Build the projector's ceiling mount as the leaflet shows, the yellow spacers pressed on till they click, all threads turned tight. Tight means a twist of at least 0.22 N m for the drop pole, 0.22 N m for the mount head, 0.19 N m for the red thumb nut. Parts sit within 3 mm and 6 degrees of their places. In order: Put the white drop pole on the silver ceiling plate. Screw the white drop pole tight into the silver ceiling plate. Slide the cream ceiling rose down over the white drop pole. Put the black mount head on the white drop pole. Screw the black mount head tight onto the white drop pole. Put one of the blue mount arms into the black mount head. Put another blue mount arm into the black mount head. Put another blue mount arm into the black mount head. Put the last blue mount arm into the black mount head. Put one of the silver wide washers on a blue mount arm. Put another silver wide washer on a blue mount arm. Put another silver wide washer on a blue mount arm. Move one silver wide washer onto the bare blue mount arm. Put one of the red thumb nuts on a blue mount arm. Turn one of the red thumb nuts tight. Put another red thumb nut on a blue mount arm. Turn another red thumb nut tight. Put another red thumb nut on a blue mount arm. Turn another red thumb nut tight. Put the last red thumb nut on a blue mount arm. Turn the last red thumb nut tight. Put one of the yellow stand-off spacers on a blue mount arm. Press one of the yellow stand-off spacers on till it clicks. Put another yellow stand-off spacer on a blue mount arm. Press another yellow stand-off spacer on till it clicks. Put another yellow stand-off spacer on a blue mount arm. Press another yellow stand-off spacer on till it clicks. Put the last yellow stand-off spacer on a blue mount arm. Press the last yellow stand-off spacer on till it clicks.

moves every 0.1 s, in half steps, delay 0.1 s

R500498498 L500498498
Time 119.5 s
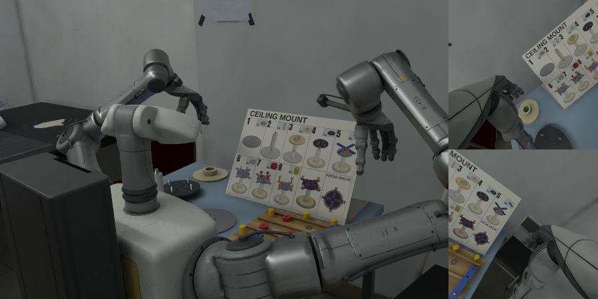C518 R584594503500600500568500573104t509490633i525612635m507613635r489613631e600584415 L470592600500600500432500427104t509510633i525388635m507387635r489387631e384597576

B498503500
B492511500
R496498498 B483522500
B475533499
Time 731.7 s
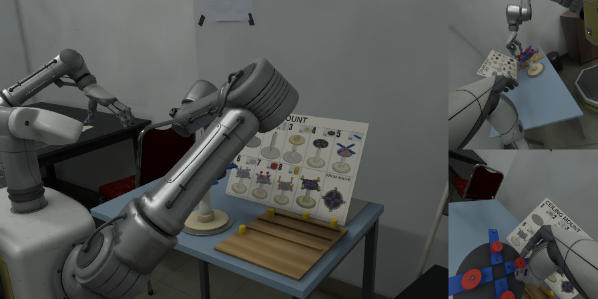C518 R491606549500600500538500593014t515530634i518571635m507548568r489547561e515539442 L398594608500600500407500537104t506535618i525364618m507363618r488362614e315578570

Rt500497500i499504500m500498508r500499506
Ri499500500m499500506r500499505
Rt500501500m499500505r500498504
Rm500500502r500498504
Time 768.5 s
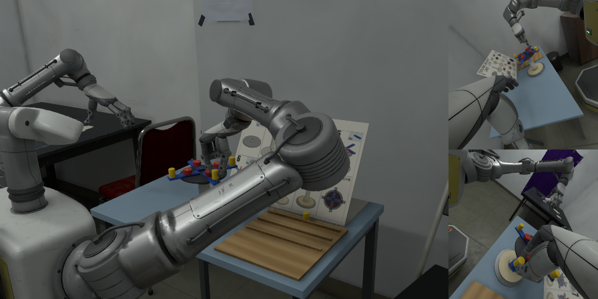C518 R491603523499600501421498562003t516538634i517565635m507549568r489546560e535560425 L398594608500600500407500537104t506535618i525364618m507363618r488362614e315578570

R498506496t501515495
R498508496t501515495
Rt501515495
Rt501515495
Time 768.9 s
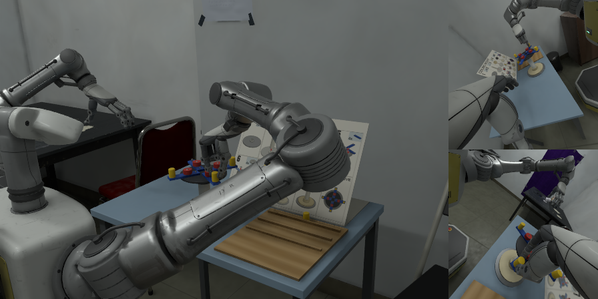C518 R491605523499600501421498561003t516538634i517565635m507549568r489546560e535560425 L398594608500600500407500537104t506535618i525364618m507363618r488362614e315578570

Rt501515495
Rt501515495
Rt501515495
Rt501515495
Rt501515495
Rt501515495
Rt500511496i502488496
Rt500504499i501496499
R500496496t500499500i500501500
hold
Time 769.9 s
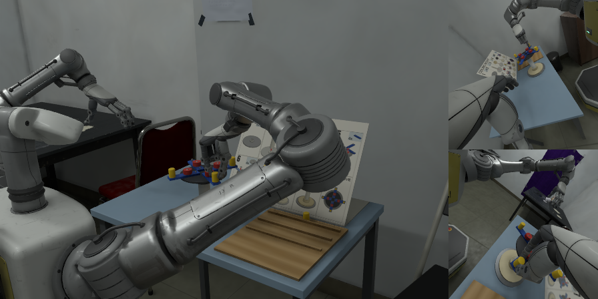C518 R491605523499600501421498561005t516537634i517566635m507549568r489546560e535560425 L398594608500600500407500537104t506535618i525364618m507363618r488362614e315578570

Ri500501500
R500492498498500500500t500499500
R498486498498500498500t500497500i500502500
R496476498t499496500i499504500
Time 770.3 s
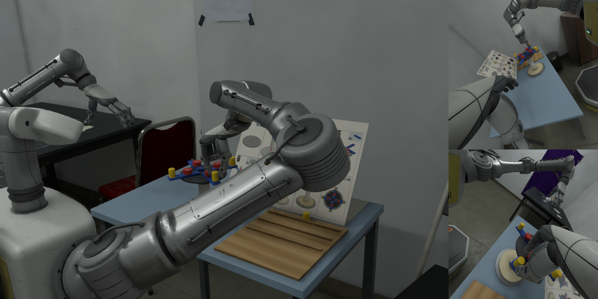C518 R491604523499600501421499562007t516535634i517568635m507549567r489546560e535560425 L398594608500600500407500537104t506535618i525364618m507363618r488362614e315578570

R496472496t499496500i499503500m500500502r500499502
R496478496m500499505r500499506e493490505
Rm500497506r500498508e495492506
R500498498t500499500m499499504r500498507
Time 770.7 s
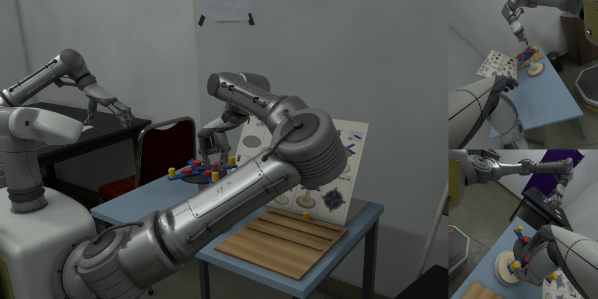C518 R490600523500600500421500561013t515531634i516571635m507548571r489545564e534558425 L398594608500600500407500537104t506535618i525364618m507363618r488362614e315578570

Rt500501500i500498500m499500508r500499506
Rt501504500i501495500
hold
Rt500504500i500495500
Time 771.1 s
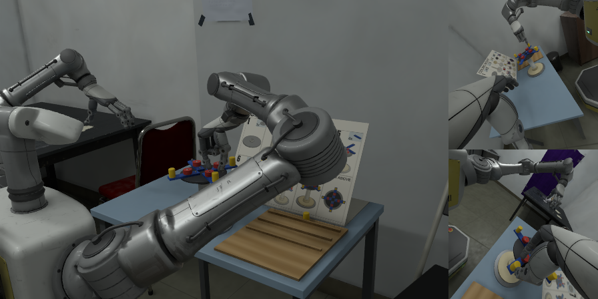C518 R490600523500600500421500562007t516534634i517568635m507547580r489544572e534557426 L398594608500600500407500537104t506535618i525364618m507363618r488362614e315578570

Rt500503500i500495500
Rt500503500i500495500
Rt501503500i501495500
Rt501503500i501495500
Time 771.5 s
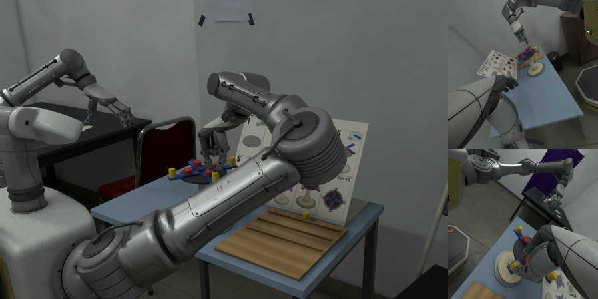C518 R490600523500600500421500561002t516537634i517562636m507547580r489544572e534557426 L398594608500600500407500537104t506535618i525364618m507363618r488362614e315578570

Rt501503500i501495500
Rt500503501i500495500
Rt500503501
Rt501504500
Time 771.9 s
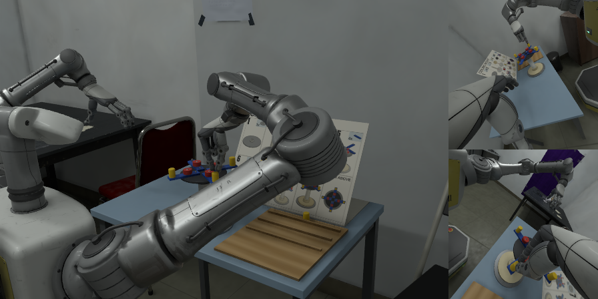C518 R490600523500600500421500561000t517541635i518556636m506547580r489544572e534557426 L398594608500600500407500537104t506535618i525364618m507363618r488362614e315578570

Rt501505498i501495498
Rt502517493i503482493m500500498r500500498
Rt502522491i504478490m500500496r500500497
Rt501512496i502487495r500500497
Rt500503499i500497499m500500497r500500497
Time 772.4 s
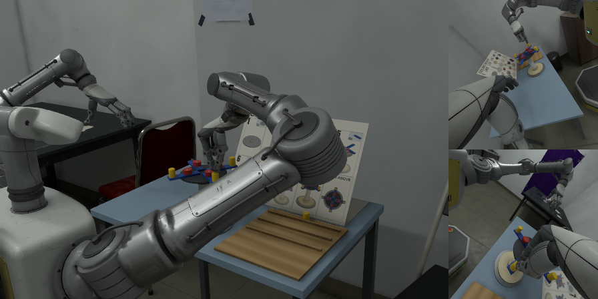C518 R490600523500600500421500561000t517544634i519554635m506547578r489544570e534557426 L398594608500600500407500537104t506535618i525364618m507363618r488362614e315578570

Rm500500497r500500497
Rt501503499i501497499m500500497r500500497
R500504498i501497499m500500497r500501498
R500510496m500500499
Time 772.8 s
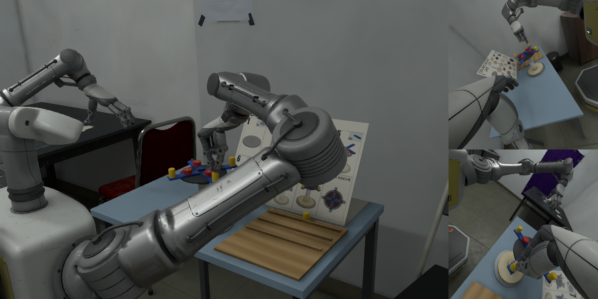C518 R490600523500600500421500561000t517542634i518555636m506547574r489544566e534557426 L398594608500600500407500537104t506535618i525364618m507363618r488362614e315578570

R500512496
R500512496m500500501
R500516496t503517493i503482492
R502520496t506530486i506470484
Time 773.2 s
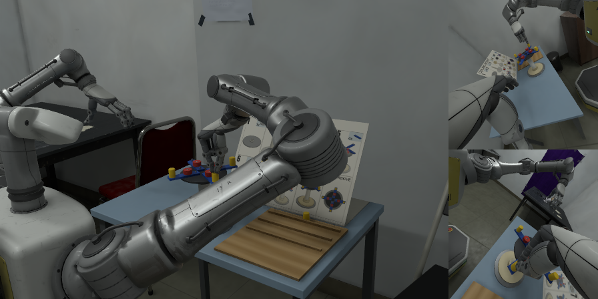C518 R490601523500600501421499561000t517543634i519555636m506547573r489545565e534558425 L398594608500600500407500537104t506535618i525364618m507363618r488362614e315577570

R504524496t505524489i505475488m500500499r500501499
R504528496t504519492i504480491
Rt503513495i503486494
Rt501513496i502489495m500500501r500499501
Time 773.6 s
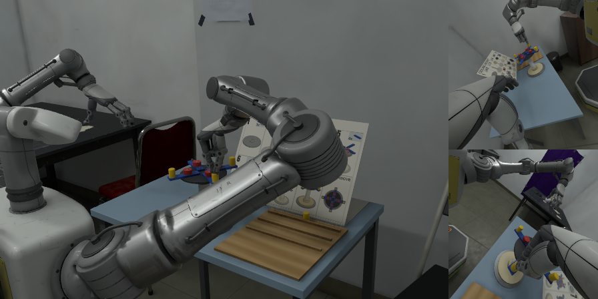C518 R490601523500600502421499562000t517542634i518554635m506547572r489545564e535559425 L398594607500600500407500537104t506535618i525364618m507363618r488362614e315577570

R505526494496498500500t501514496i502488495
Rt502515495i502486495
Rt501517494i502485494r500500501
Rt502516495
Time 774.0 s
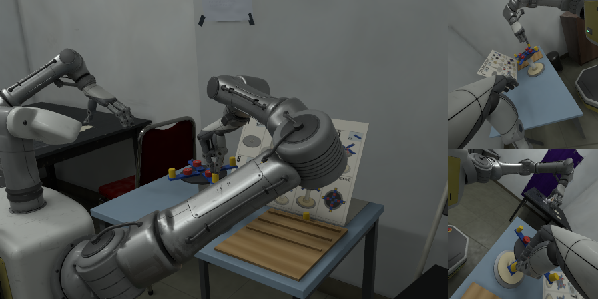C518 R490601523500600502421499561000t517543634i520554635m506547573r489544565e535559425 L398594608500600500407500537104t506535618i525364618m507363618r488362614e315578570

R501522494t501516494i500483492
R502506496t501517493i502482492
R508492497t501517494i501481492
R526490500t500509496i498489495m500500502r500500501
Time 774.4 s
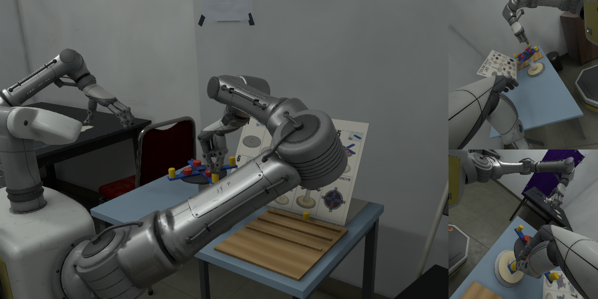C518 R490601523500600501421500561000t517544634i522555636m506547573r489545566e534559426 L398594608500600500407500537104t506535618i525364618m507363618r488362614e315578570

R550496506t498494500i497504499m500500505r500499504e503506506
R573522516t497485500i497518500m500500506r500499505e509520513
R592546522t498485500i498518500e515536517
R604562527m500500502r500500502e518546524
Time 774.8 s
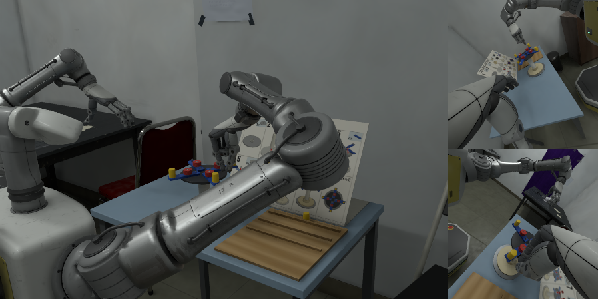C518 R499602525500600500421500561000t517538634i518561635m506547578r489544569e535561427 L398593607500600500407500537104t506535618i525364618m507363618r488362614e315578570

R608566526t499496500
R610568526
R608568526
R610566528e508552549
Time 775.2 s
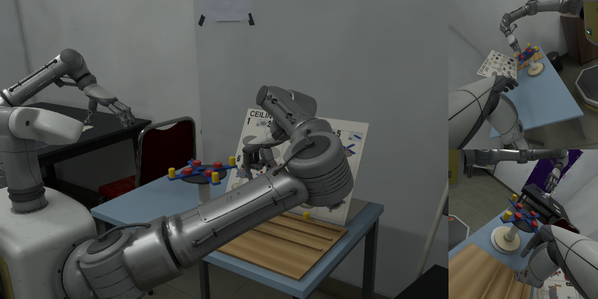C518 R521616531499600500421499561016t515528634i517573635m507547580r489544571e539571431 L398594608500600500407500537104t506535618i525364618m507363618r488362614e315578570

R608566528e501548554
R600564525e499550558
R588560522e495548560
R563550514e494536548
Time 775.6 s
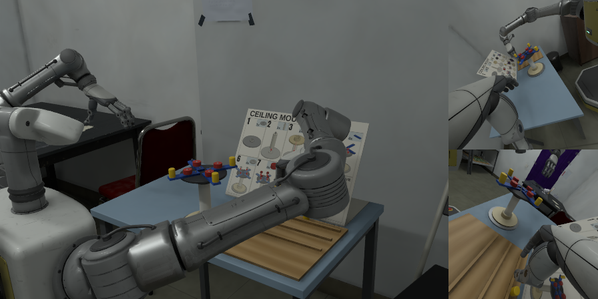C518 R544630537499600500421499561016t515528634i517573635m507547580r489544571e540582441 L398594608500600500407500537104t506535618i525364618m507363618r488362614e315578570

R536538507
R514520501
hold
R498498498
